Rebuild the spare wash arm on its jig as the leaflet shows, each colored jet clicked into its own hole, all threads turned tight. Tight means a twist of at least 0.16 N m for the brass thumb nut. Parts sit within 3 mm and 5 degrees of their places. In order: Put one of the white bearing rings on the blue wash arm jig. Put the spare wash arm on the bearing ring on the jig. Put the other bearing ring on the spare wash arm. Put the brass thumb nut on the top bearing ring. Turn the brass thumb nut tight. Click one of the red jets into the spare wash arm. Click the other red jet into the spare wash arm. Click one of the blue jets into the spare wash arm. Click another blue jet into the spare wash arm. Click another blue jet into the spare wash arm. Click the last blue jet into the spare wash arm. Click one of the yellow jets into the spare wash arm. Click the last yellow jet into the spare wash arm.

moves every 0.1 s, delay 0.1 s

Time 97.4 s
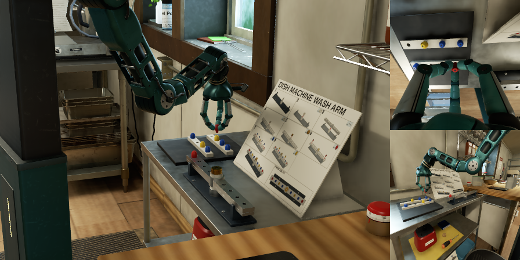C517 R524628677501600501473502404010t500487652i512507651m488507652e476591613

R506501436499506501500
R506501436499506501500
R507501437499505500500
R507500437499505500500
R507500436499506500500
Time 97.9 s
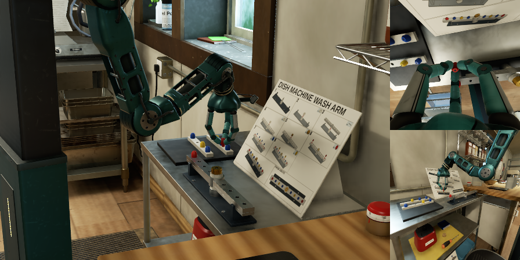C517 R527628642501600502463502407010t500487652i512507651m488507652e468598595

R507501436499506500500
R506501437499505501500
R507501437499506501500
R508501436499506500500
R507501436499506500500
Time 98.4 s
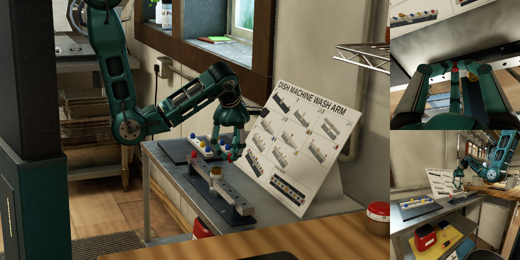C517 R530628607500600502453502412010t500487652i512507651m488507652e462599586

R507500437499505500500
R507500436499505500500
R508501436499506500500
R507502438499506501500
R507503443499505501500
